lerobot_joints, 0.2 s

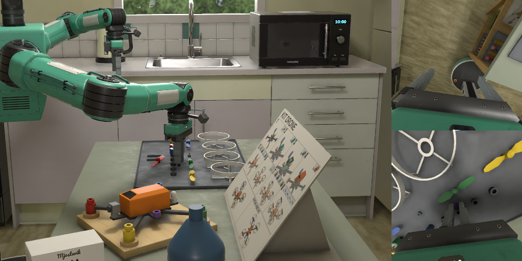R joints 77 60 -88 110 -99 83 87, 535 -315 816, -1 0 -100, -59 -81 1, 12. L joints 108 65 -90 130 106 -97 66, 417 277 1023, 0 0 -100, 0 -100 0, 110. Torso joints 562. Base. Camera 158 -2013 1341, 24 94 -24, 97 -25 -1
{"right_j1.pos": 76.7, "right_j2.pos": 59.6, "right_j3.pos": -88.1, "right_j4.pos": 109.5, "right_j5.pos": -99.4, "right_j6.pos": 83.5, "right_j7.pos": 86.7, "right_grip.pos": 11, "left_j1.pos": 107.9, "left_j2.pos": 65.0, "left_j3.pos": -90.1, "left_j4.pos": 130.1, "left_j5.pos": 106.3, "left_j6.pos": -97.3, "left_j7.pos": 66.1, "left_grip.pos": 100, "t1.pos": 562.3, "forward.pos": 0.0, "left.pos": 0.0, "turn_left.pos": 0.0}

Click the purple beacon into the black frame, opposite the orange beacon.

{"right_j1.pos": 77.6, "right_j2.pos": 59.8, "right_j3.pos": -87.5, "right_j4.pos": 109.8, "right_j5.pos": -98.6, "right_j6.pos": 84.6, "right_j7.pos": 86.7, "right_grip.pos": 0, "left_j1.pos": 107.9, "left_j2.pos": 65.0, "left_j3.pos": -90.1, "left_j4.pos": 130.1, "left_j5.pos": 106.3, "left_j6.pos": -97.3, "left_j7.pos": 66.1, "left_grip.pos": 100, "t1.pos": 562.4, "forward.pos": -0.1, "left.pos": 0.2, "turn_left.pos": 0.0}
